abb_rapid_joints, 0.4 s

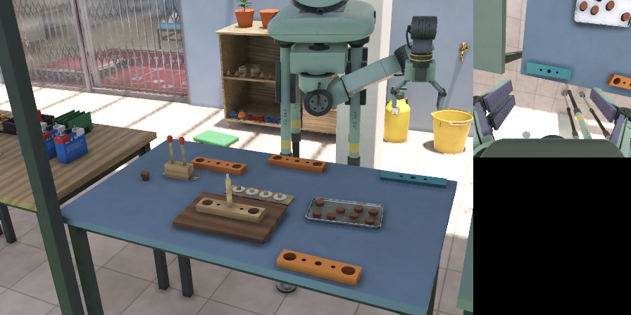R joints -104 111 60 97 -117 -115 -4, 497 335 274, 0 0 -100, 0 -100 0, 120. Torso joints 589. Base. Camera 2088 193 826, -88 -25 -42, -24 97 -6
MoveAbsJ [-104.0,110.9,59.8,96.5,-116.8,-115.2,-4.4], vmax, fine, tool0;
g_MoveTo 119.9;
Set_torso [589.2];
Set_base [0.0,0.0,0.0];

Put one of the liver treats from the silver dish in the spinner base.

MoveAbsJ [-104.1,110.9,59.7,96.6,-116.9,-115.2,-4.4], vmax, fine, tool0;
Set_base [81.8,49.5,1.5];
